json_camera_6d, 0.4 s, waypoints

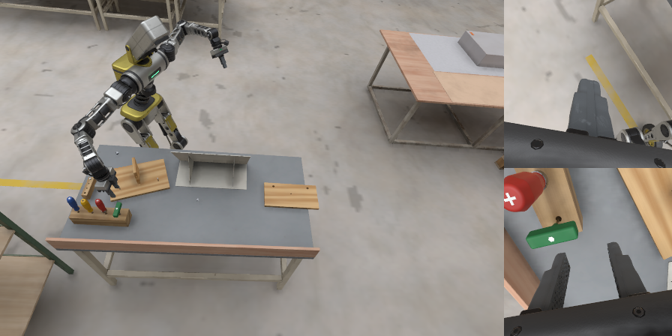R -663 111 1377, 4 61 79, 4 -79 61, 42. L -182 -683 1913, 33 83 45, -68 54 -49, 0. Base. Camera 1437, 10 -60 -79
{"right": {"position": [-0.663, 0.111, 1.377], "rotation": [-0.998, -0.009, 0.055, 0.040, -0.794, 0.606], "gripper": 0.042}, "left": {"position": [-0.182, -0.683, 1.913], "rotation": [0.648, 0.143, -0.748, -0.685, 0.540, -0.490], "gripper": 0.000}, "base": [0.000, 0.000, 0.000]}

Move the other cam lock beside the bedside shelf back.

{"right": {"position": [-0.551, 0.127, 1.459], "rotation": [-0.965, 0.151, 0.213, 0.008, -0.798, 0.603], "gripper": 0.033}, "left": {"position": [-0.182, -0.682, 1.913], "rotation": [0.648, 0.143, -0.748, -0.685, 0.540, -0.490], "gripper": 0.000}, "base": [0.000, 0.000, 0.000]}
